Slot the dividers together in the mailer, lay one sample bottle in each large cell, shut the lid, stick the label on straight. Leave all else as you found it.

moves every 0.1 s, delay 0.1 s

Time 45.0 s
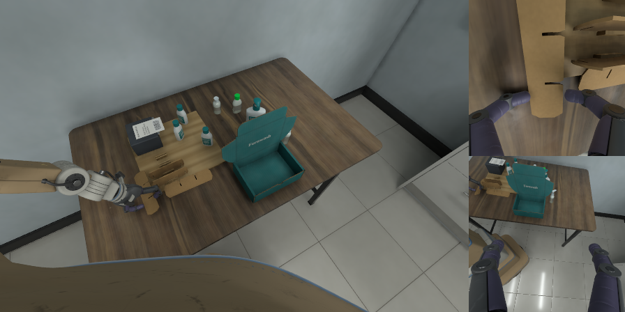C557 R609580274468573560585494552126t500426646i500574647e622501181 L424688319529594516582467547049t500534631i500468632e384573287 E512557

L500497499
Lt500499500
hold
hold
L500500500499500502500
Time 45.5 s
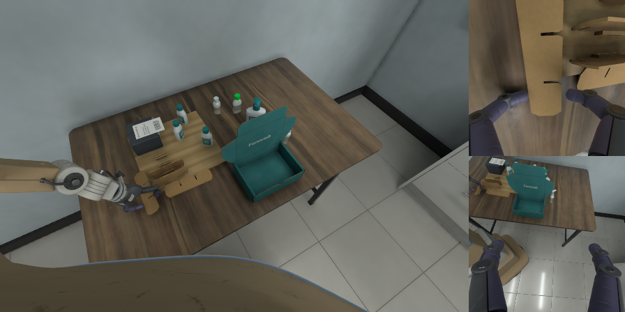C557 R609580274468573560585494552126t500426646i500574647e622501181 L425687319529594516582467547051t500534633i500466633e383573287 E512557

L500501500497500505500e508499510
L501502500496500508500
L501502500495500509500
L501502500495500510500
L501502500494500510500
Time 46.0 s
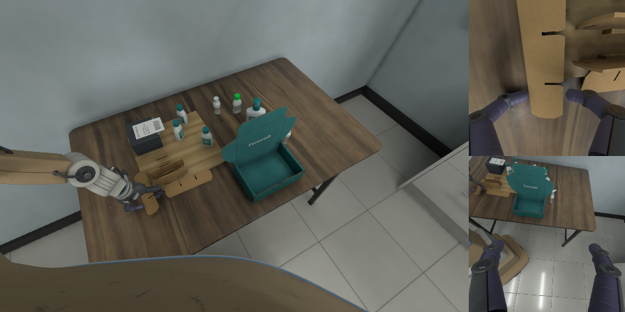C557 R609580274468573560585494552126t500426646i500574647e622501181 L425689319518598510585479549051t500534633i500466633e387573291 E512557

L501502500494500510500
L500502500495500510500t500498498i500502498
L499503499496500509500t500498499i500503499
L498503498496500507500t500496498i500504498
L497502498t500499500i500502499
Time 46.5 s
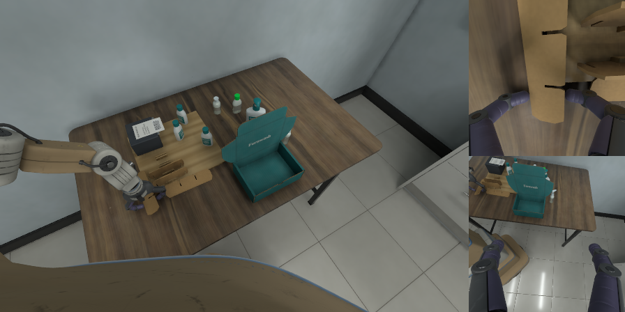C557 R609580274468573560585494552126t500426646i500574647e622501181 L424690319502600502587497550048t500533631i500468632e396575297 E512557

L497500498t500497500i500505499
L497499497t500496498i500508497
L497499497i500505498
L497499497t500493498i500508498
L497499498t500496501i500503502
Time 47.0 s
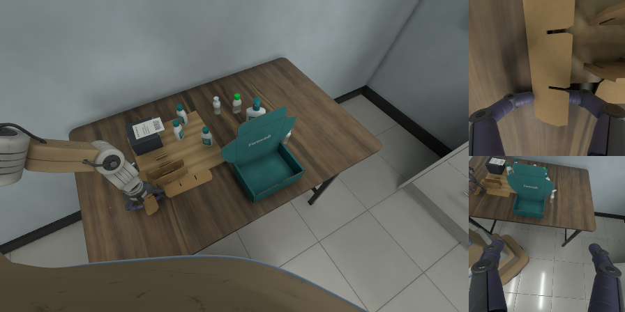C557 R609580274468573560585494552126t500426646i500574647e622501181 L423691319500600500587500550035t500527629i500476629e398576298 E512557

L497499498t500497501
L497499498t500498501i500502502
L497499498t500497500
L497499498t500496500i500505500
L497499497t500496500
